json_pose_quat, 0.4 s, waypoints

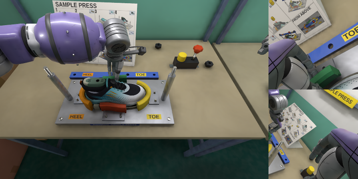R 371 -306 318, 28 19 -94, 77 55 34, 39, tips 15 20 124, 21 74 125, 4 74 125, -12 74 122. L 521 78 90, -28 12 -95, -95 -18 26, 13, tips 13 -23 127, 21 -51 123, 5 -51 122, -12 -51 119. Base. Head 0 54. Camera 162 0 495, 58 0 -81, 0 -100 0
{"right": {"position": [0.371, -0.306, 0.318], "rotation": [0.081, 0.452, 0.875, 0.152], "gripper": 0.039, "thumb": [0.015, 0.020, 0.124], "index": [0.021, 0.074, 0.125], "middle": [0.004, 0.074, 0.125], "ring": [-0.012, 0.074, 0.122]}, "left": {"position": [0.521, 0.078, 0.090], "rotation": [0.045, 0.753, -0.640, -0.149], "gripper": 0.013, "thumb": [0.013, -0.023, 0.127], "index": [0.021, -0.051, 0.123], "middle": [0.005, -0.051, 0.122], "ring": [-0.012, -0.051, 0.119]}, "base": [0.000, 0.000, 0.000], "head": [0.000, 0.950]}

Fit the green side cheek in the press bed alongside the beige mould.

{"right": {"position": [0.371, -0.307, 0.318], "rotation": [0.080, 0.451, 0.876, 0.152], "index": [0.021, 0.073, 0.125]}, "left": {"position": [0.519, 0.078, 0.078], "rotation": [0.045, 0.753, -0.640, -0.148], "gripper": 0.001, "thumb": [0.012, -0.030, 0.126], "index": [0.020, -0.047, 0.121], "middle": [0.004, -0.048, 0.120], "ring": [-0.012, -0.049, 0.118]}, "base": [0.001, 0.000, 0.000]}
